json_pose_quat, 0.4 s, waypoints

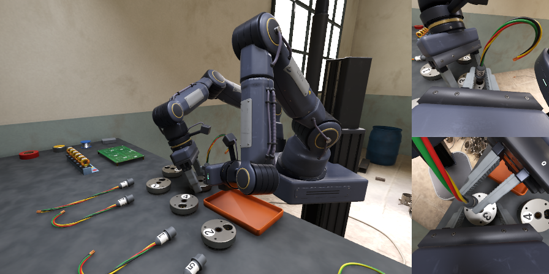R 416 211 20, -41 10 -91, 24 97 0, 71. L 390 210 61, 36 -90 -27, -93 -37 -1, 23. Camera 468 832 321, -11 -96 -25, -99 11 2
{"right": {"position": [0.416, 0.211, 0.020], "rotation": [0.214, -0.120, -0.969, -0.027], "gripper": 0.071}, "left": {"position": [0.390, 0.210, 0.061], "rotation": [0.338, 0.657, -0.448, 0.503], "gripper": 0.023}}

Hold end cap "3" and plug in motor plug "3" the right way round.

{"right": {"position": [0.416, 0.212, 0.020], "rotation": [0.214, -0.121, -0.969, -0.026], "gripper": 0.062}, "left": {"position": [0.390, 0.210, 0.051], "rotation": [0.346, 0.651, -0.460, 0.496], "gripper": 0.000}}
